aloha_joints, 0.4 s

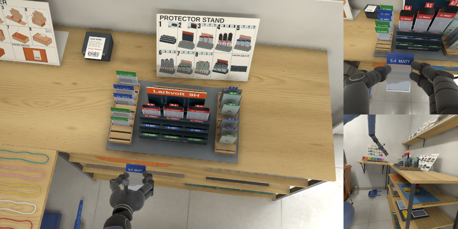R joints 137 3 -117 120 -69 -6 -62, 721 87 1036, 67 -8 -74, -11 -99 1, 47, tips 0 -35 176, 15 34 178, -15 34 178. Torso joints 535. Base. Camera 518 -47 2200, 36 0 -93, 1 -100 0
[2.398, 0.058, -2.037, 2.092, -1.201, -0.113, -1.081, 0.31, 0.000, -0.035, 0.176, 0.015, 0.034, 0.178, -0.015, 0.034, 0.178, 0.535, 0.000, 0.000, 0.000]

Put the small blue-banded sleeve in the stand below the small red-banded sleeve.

[2.423, 0.017, -2.132, 2.061, -1.220, -0.334, -1.063, 0.21, 0.000, -0.032, 0.175, 0.015, 0.031, 0.177, -0.015, 0.032, 0.178, 0.535, 0.000, 0.000, 0.000]
